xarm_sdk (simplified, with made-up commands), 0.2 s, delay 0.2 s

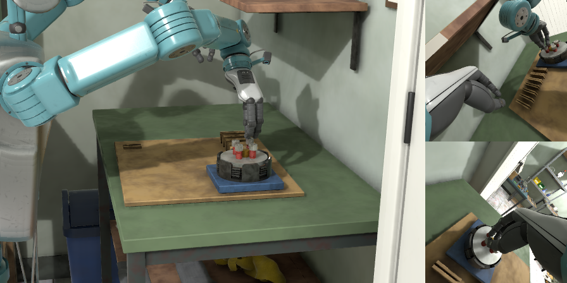R 587 -287 123, 0 0 -100, -21 -98 0, 7, tips 15 36 125, 24 58 125, 6 58 126. L 623 25 236, 13 -12 -98, -73 66 -18, 1, tips 16 -35 124, 16 -59 125, 7 -43 74. Base. Camera -154 -1614 561, 42 86 -29, 90 -44 1
right.set_servo_cartesian([586.7, -286.6, 123.2, -179.9, 0.1, -12.2])
right.set_gripper_position(66)
right.move_thumb(15.3, 35.8, 124.6)
right.move_index(23.8, 58.2, 125.3)
right.move_middle(5.9, 58.2, 125.7)
left.set_servo_cartesian([622.6, 25.5, 235.7, -169.9, 0.0, -131.9])
left.set_gripper_position(8)
left.move_thumb(15.7, -35.0, 124.2)
left.move_index(15.7, -58.6, 125.4)
left.move_middle(6.5, -43.2, 74.5)
base.move(0.0, 0.0, 0.0)

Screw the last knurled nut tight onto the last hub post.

right.set_servo_cartesian([585.2, -286.9, 122.5, -180.0, 0.2, 38.5])
right.set_gripper_position(46)
right.move_thumb(15.3, 36.8, 124.6)
right.move_index(23.8, 57.2, 125.3)
right.move_middle(5.9, 57.2, 125.7)
left.set_servo_cartesian([622.5, 25.0, 235.2, -169.9, 0.0, -131.9])
left.set_gripper_position(12)
left.move_thumb(15.6, -34.4, 124.3)
left.move_index(15.6, -58.7, 125.4)
left.move_middle(6.8, -43.3, 74.0)
base.move(0.1, 0.0, 0.0)
